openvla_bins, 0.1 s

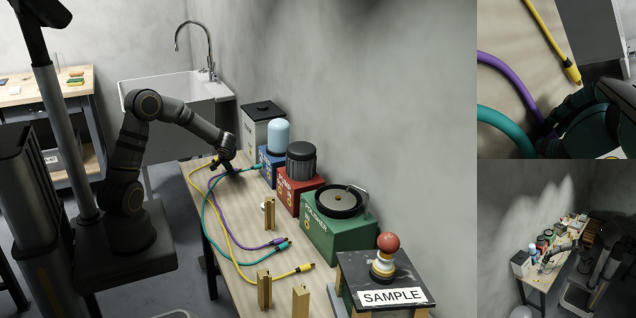R -30 44 1431, 37 72 59, -43 -43 79, 12, tips 13 26 104, 17 51 106, 3 51 105. Base. Camera 766, -5 -87 -50

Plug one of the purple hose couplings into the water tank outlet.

128 120 127 128 128 128 1 128 128 128 128 128 128 128 128 128 128 128 128
